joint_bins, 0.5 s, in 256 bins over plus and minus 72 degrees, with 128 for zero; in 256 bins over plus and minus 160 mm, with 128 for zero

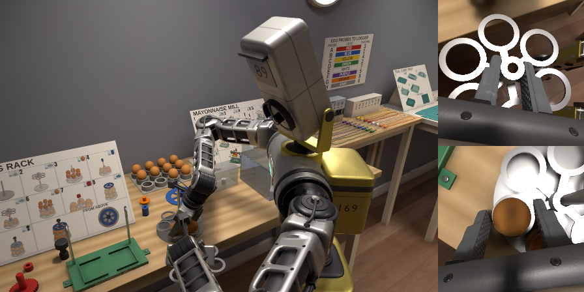R joints 83 33 -105 126 -133 87 109, 395 -104 926, 46 -8 -88, -17 -99 0, 51. L joints 92 68 -111 135 -78 35 -36, 304 92 988, 3 -72 -70, -100 -3 0, 23. Torso joints 457. Base. Camera 198 770 1617, 6 -91 -41, -100 -7 0

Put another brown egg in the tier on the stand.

150 132 147 127 160 136 113 118 128 128 128 128 128 128 128 0 128 128 128 128
